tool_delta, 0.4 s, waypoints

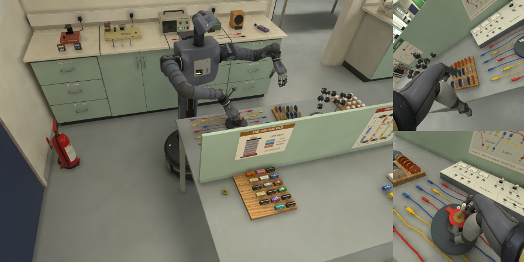R 321 1182 1340, 37 90 21, 49 0 -87, 28, tips 17 17 107, 16 76 108, 7 45 65, -10 42 58, -21 41 52. L 588 1013 1556, 0 100 0, -43 0 90, 96, tips 15 12 123, 21 -106 124, 4 -106 125, -13 -107 122, -28 -104 102. Base. Camera 1238, 2 70 71, 100 -3 0

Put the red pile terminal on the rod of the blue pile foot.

R485501530500500500485t499502499i500498500m500500500r500500500l501499501 B500500500
